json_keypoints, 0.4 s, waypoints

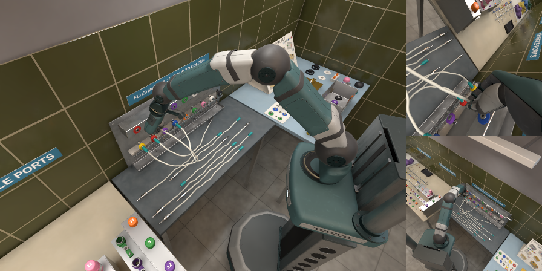R 689 -51 288, 6 -56 -83, 54 72 -44, 0, tips 14 40 125, 18 56 126, 7 45 63. Base. Camera 334 516 983, 18 -63 -75, -96 -28 1
{"arm": {"points": [681.7, 15.9, 387.0, 684.1, -58.3, 292.2, 694.8, -44.0, 283.4], "thumb": [14.0, 39.5, 124.8], "index": [17.7, 55.7, 126.4], "middle": [6.5, 45.5, 62.7]}, "base": [0.0, 0.0, 0.000]}

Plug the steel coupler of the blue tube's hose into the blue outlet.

{"arm": {"points": [674.2, 20.0, 386.9, 676.7, -54.2, 292.1, 687.5, -39.8, 283.3], "thumb": [16.1, 52.6, 120.8], "index": [17.9, 42.7, 121.4]}, "base": [-0.1, 0.0, 0.000]}
